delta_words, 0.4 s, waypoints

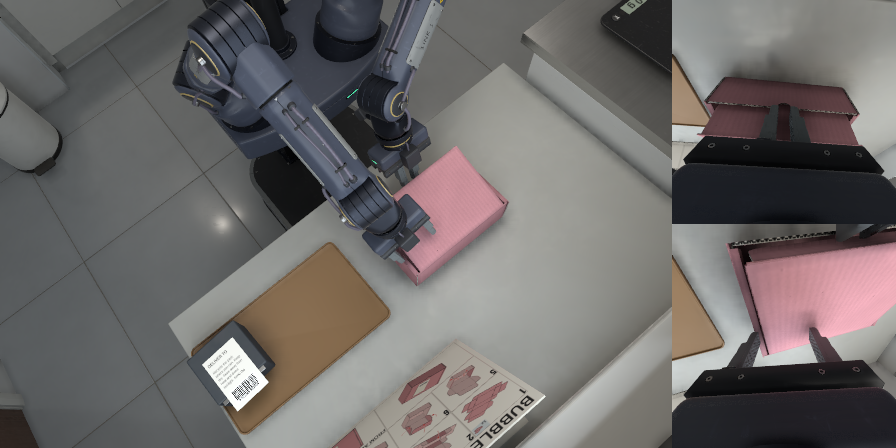R 17 950 323, 34 94 -1, 76 -27 59, 71. L 15 953 462, 18 95 -24, 79 0 61, 16. Base. Camera 1051, -13 92 36, 99 14 0

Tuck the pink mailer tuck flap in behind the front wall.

R right 2 down 17 away 3 tipnear 6 tipleft 9 open 1 L right 4 up 29 away 33 cw 1 tipleft 6 close 16 B500500500
